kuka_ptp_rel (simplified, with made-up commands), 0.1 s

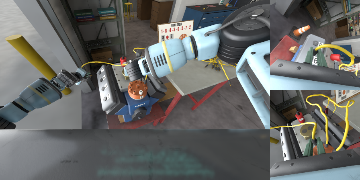R joints 120 5 -123 98 49 -65 111, 567 -3 1036, 76 -1 -65, 0 -100 2, 14. L joints 58 52 -57 86 30 -36 98, 647 372 936, 83 -5 -56, 41 -62 67, 15. Torso joints 498. Base. Head 0 52. Camera 115 0 1416, 62 0 -79, 0 -100 0

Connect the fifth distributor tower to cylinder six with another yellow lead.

R: PTP_REL {A1 -1.13, A2 -0.30, A3 -0.36, A4 -0.42, A5 -1.07, A6 -0.05, A7 0.63}
R: GRIP(0.0)
L: PTP_REL {A1 -0.28, A2 -1.79, A3 -0.46, A4 -1.64, A5 -1.89, A6 0.57, A7 1.05}
L: GRIP(0.0)
